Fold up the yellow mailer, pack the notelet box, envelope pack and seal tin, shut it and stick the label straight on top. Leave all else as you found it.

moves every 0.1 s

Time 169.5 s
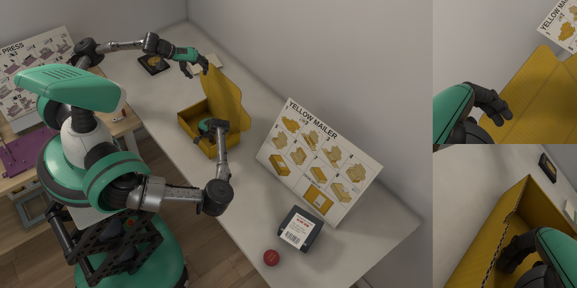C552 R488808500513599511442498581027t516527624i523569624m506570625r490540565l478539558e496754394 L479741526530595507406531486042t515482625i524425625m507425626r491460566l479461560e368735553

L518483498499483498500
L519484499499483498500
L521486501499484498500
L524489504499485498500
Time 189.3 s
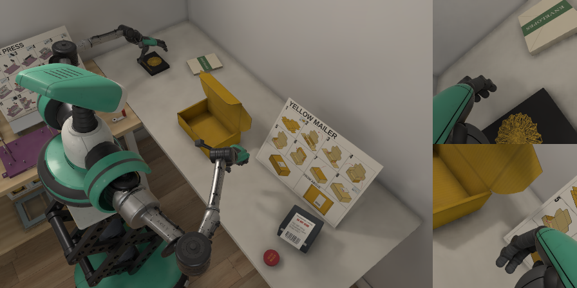C552 R512780444499600500554500584032t515523624i524570625m506570625r490540566l479539559e481732340 L416802627500600501420501441096t515532610i521375611m504375612r488374609l471381590e343736550

L501517500t500492506i500508506m500507506r500508506l501508507
L500521500t500488508i500512509m500512509r500512509l501512510
L500519501t500490506i500513508m500512508r500513508l500511508
L500511500t500493504i500513508m500513507r500513507l500507505
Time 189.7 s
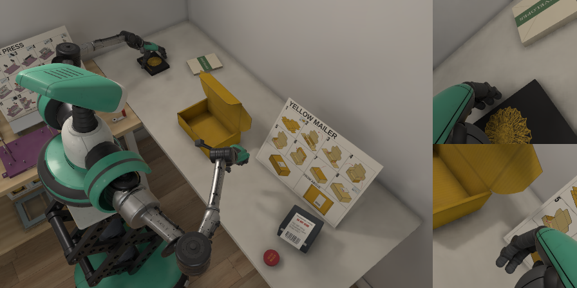C552 R512780444499600500554500584032t515523624i524570625m506570625r490540566l479539559e481732340 L417811627500600500419500441096t515521618i521389621m504388622r488388619l472395602e346739551

Lt500497502i500507504m500511504r500505503
Lt500508495i500504502m500505502r500504502
Lt500507496i500501500m500499500r500505501l500501501
L500500500t500494501i500504501m500499500
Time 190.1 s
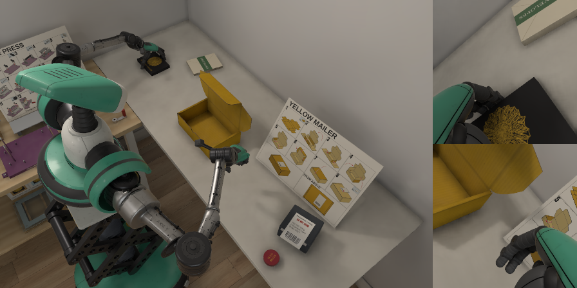C552 R512780444499600500554500584032t515523624i524570625m506570625r490540566l479539559e481732340 L417811627500600500419501441096t515525616i521394624m504394625r488396622l472399604e346739551

Lt500482506i500508502m500503500r500502500l500499499
Lt500479507i500510503m500505501
Li500510503r500504501l499500500
Lm500504501r500506501
